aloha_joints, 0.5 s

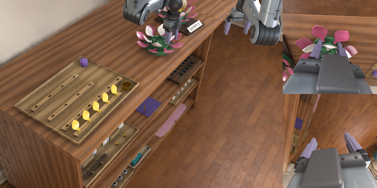R joints -26 -5 10 119 4 -93 -14, 273 -296 176, 0 0 -100, 0 -100 0, 94. L joints 9 3 -34 75 -57 -77 -51, 343 16 91, -5 -4 -100, -63 77 1, 50. Torso joints 674. Base. Camera -1084 437 1071, 71 -14 -69, -14 -99 6
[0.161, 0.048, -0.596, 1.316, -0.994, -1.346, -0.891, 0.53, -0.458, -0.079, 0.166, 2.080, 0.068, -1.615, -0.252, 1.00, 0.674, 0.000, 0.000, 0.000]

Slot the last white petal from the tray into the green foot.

[0.167, 0.051, -0.594, 1.287, -0.978, -1.311, -0.894, 0.44, -0.457, -0.080, 0.167, 2.080, 0.068, -1.616, -0.253, 1.00, 0.674, 0.000, 0.000, 0.000]
